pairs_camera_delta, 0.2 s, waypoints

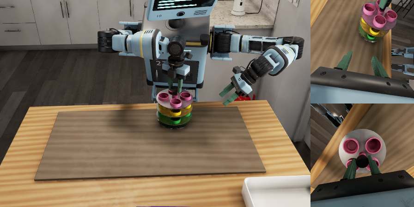R 89 -67 1385, 1 82 58, 85 30 -43, 34. L 305 -23 1372, -66 63 40, -5 -57 82, 58. Base. Camera 920, -1 -82 -57

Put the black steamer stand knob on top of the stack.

R: position x=+0 y=+3 z=+0 rotation rx=-0.1 ry=+23.0 rz=+16.9 grip=-10 | L: position x=+0 y=+1 z=+0 | base forward=+0 left=+0 turn_left=+0.0
